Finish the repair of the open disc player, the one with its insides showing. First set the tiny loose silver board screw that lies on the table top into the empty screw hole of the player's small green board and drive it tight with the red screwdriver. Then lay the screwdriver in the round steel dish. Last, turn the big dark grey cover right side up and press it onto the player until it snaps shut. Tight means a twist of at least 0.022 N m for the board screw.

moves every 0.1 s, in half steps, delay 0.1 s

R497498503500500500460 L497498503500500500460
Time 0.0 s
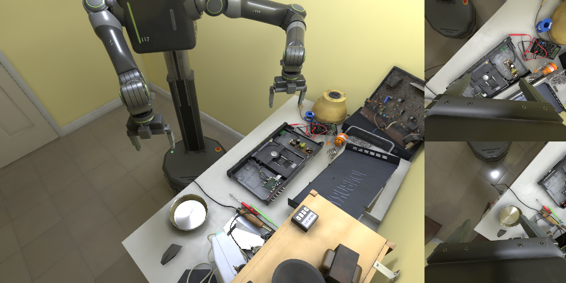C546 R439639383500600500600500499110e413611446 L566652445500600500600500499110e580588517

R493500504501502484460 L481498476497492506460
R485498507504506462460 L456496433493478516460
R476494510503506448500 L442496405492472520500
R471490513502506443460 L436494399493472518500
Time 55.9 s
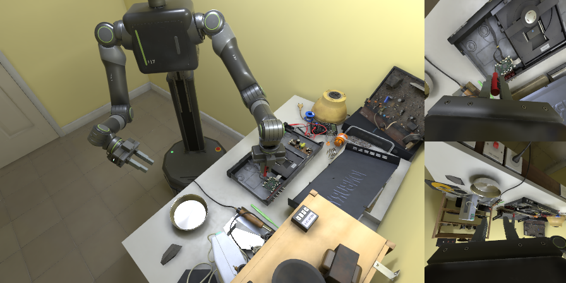C546 R427664382579551466528519594035e376664469 L537681382500600501600500494016e533642453

L497504503499614501500
L496504504499614499500
L497504506499614499500
L499504504500614500500
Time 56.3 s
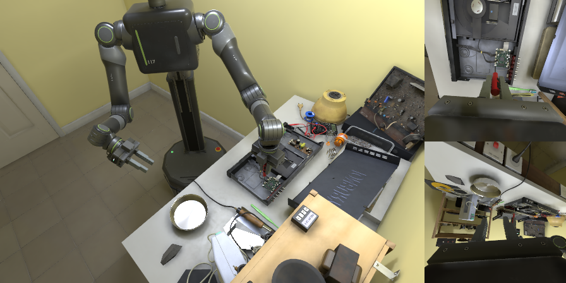C546 R427664382579551466528519594035e376664469 L536681382500600500551500414016e533643454

L499504504500614500500
L499504504499614501500
L499504504499614501500
L500504503500614500500
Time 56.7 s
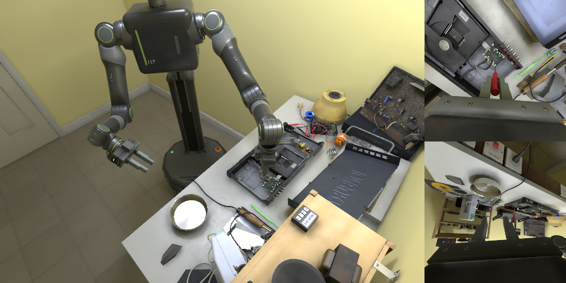C546 R427664382579551466528519594035e376664469 L536681383500600500468500405016e533643454

L500504503499614499500
L500504503497614500500
L500504503499606501500
L500504503499566501500
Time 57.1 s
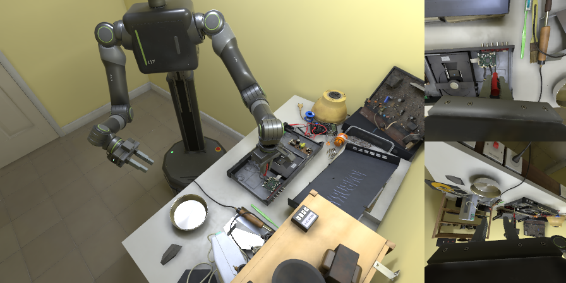C546 R427664382579551466528519594035e376664469 L537681383500600500412500453016e534643454

hold
L499504501499504499500
hold
hold
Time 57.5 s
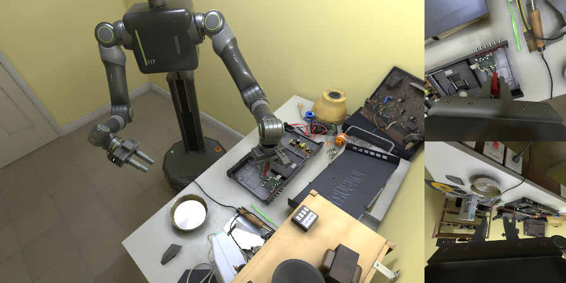C546 R427664382579551466528519594035e376664469 L537681383500600500405500470016e534643454

L499496501
L499490501499498501500
L499490501500486500500
L497492503500466500500
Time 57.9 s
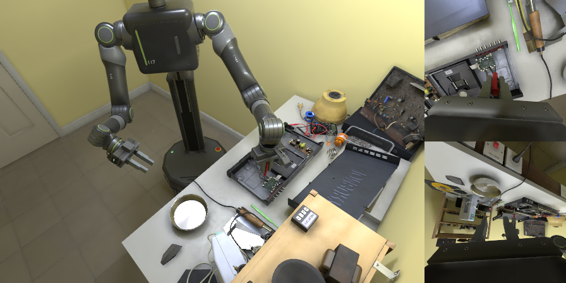C546 R427664382579551466528519594035e376664469 L537680382500600500405500468016e534643454

L496494504500432500500
L497496503500402500500
L499498501500390500500
L499498501500388500500
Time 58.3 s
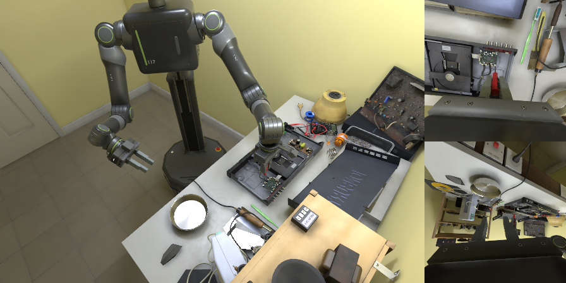C546 R427664382579551466528519594035e376664469 L537680383500600500438500421016e534643454

L497498500500388500500
L497498500500388500500
L496496501501388499500
L497496503501388499500
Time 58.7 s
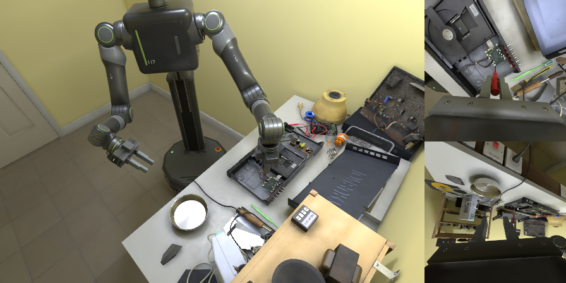C546 R427664382579551466528519594035e376664469 L536680382500600500530500405016e534643454

L499498501500386500500
L499498501500386500500
L499498501500388500500
L499498501500388500500
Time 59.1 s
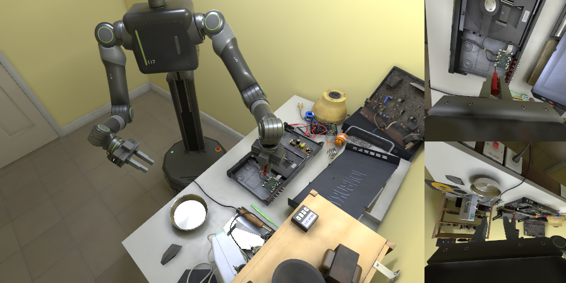C546 R427664382579551466528519594035e376664469 L537680382500600500587500451016e534643453

L500498503500388500500
L501496501500388500500
L500496503500388500500
L500496503500386500500
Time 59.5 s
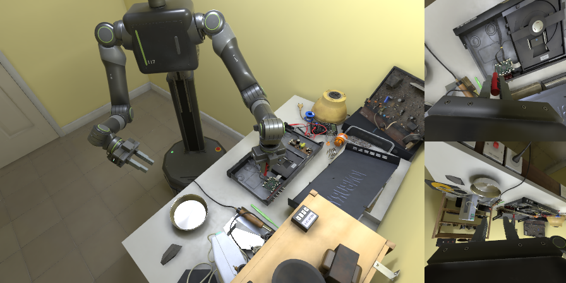C546 R427664382579551466528519594035e376664469 L537680382500600500590500544016e534642453

L500498503500386500500
L500498503499388499500
L499498504499388499500
L499498504500388500500
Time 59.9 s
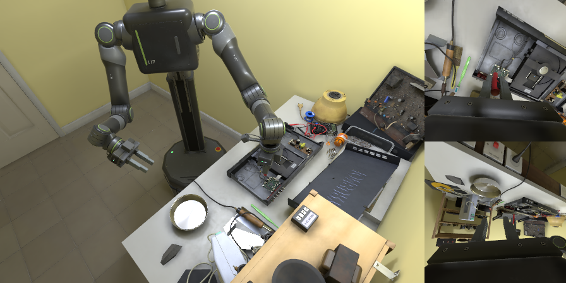C546 R427664382579551466528519594035e376664469 L537680382500600500535500594016e534642453

L499496504500388500500
L499496504500394500500
L497504503500434500500
L497510503500480500500
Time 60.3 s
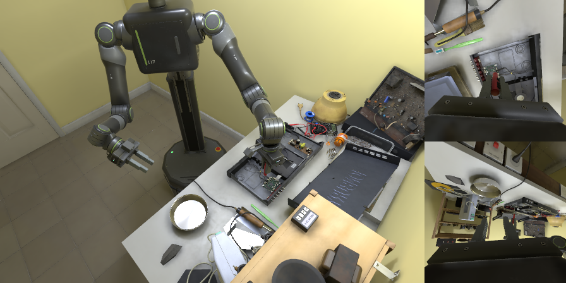C546 R427664382579551466528519594035e376664469 L537680382500600500455500589016e534643454

L497508503500510500500
L499502501500528500500
L499504501500564500500
L499504501500598500500
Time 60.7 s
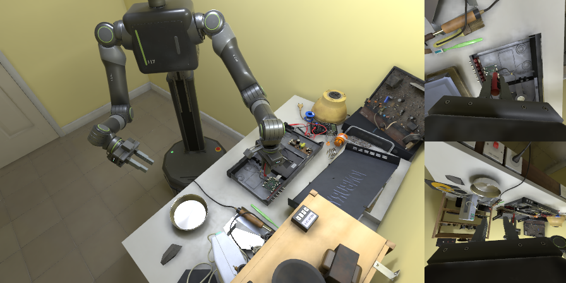C546 R427664382579551466528519594035e376664469 L537681382500600500478500598016e534643454

L499504501500612500500
L499504501500614500500
L499504501500614500500
L499504501500616500500
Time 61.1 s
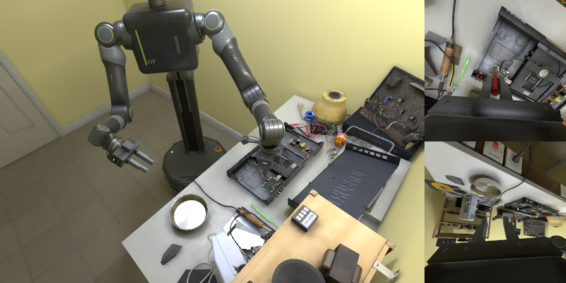C546 R427664382579551466528519594035e376664469 L537681382500600501559500581016e533642453

L497504503497616500500
L497504503497616500500
L497504503500616500500
L496504501500616500500
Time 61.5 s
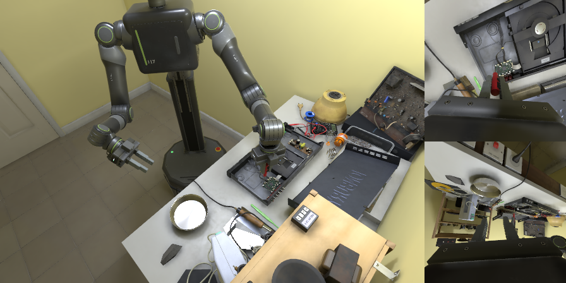C546 R427664382579551466528519594035e376664469 L537681382500600500600500507016e533643453

L497504503499616499500
L497504503497616500500
L497504503500616500500
L497504503500614500500
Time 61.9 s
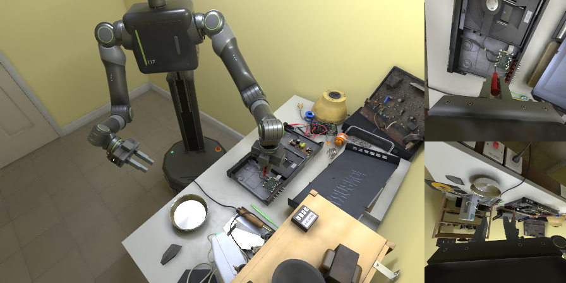C546 R427664382579551466528519594035e376664469 L537681382500600500569500428016e533643453

L499504504500614500500
L499504504499616501500
L499504504499616501500
L499504504499616501500
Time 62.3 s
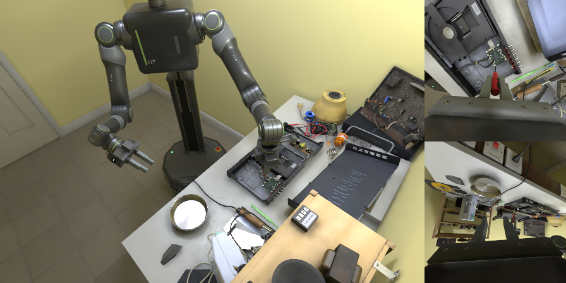C546 R427664382579551466528519594035e376664469 L537681382500600501490501400016e533643454

L500504503499616501500
L500504503497616500500
L500504503499616499500
L500504503500606500500
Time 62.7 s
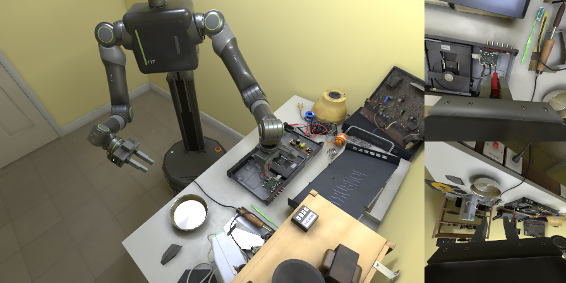C546 R427664382579551466528519594035e376664469 L537681383500600500424500435016e534643454

L499504501500566500500
L499504501499524501500
hold
hold
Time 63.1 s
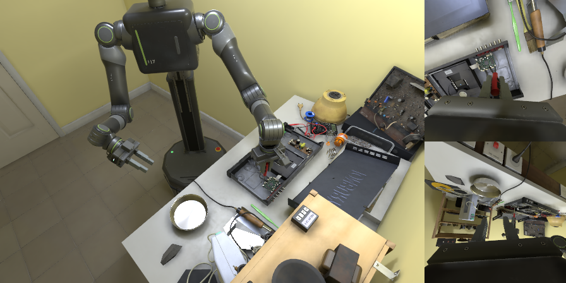C546 R427664382579551466528519594035e376664469 L537681383500600501405500470016e534643454

L497498503499502499500
L497492503499500499500
L499490501500486500500
L499490501500466500500
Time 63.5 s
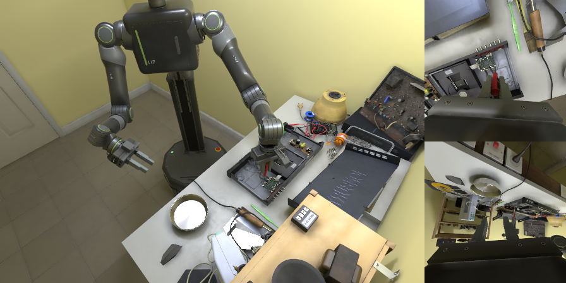C546 R427664382579551466528519594035e376664469 L537681383500600500405500468016e534643454

L497494503500432500500
L497496503500402500500
L497498503500390500500
L497498500500388500500
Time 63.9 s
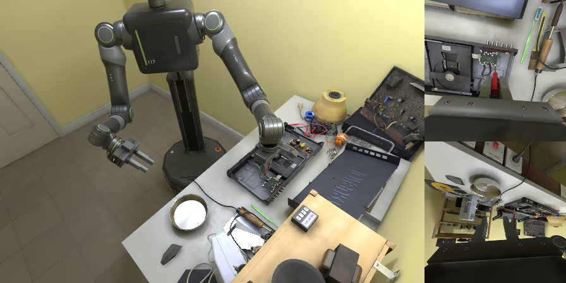C546 R427664382579551466528519594035e376664469 L537680383500600500447500415016e534643454

L497498500500388500500
L497496500500388500500
L499496501500388500500
L499496501501388499500
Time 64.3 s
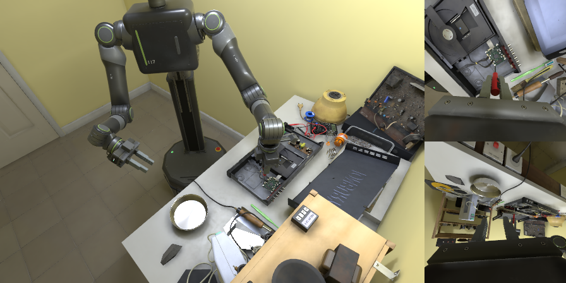C546 R427664382579551466528519594035e376664469 L537680382499600500530500405016e534643454

L499498501501388499500
L497498500500388500500
L499498501500388500500
L500496503500388500500
